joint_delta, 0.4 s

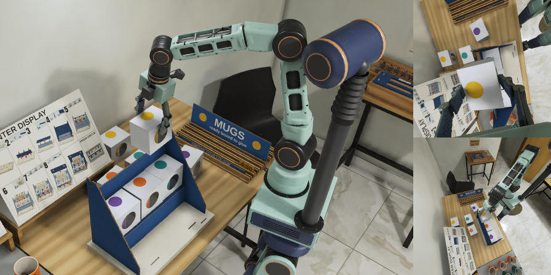R joints 7 9 24 101 -10 64 -57, 482 90 381, 14 -5 -99, -96 22 -15, 87. Torso joints 443. Base. Camera -105 1217 1388, 25 -72 -64, -91 -40 9

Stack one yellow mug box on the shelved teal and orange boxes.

R473491512643492353566497 B500500500
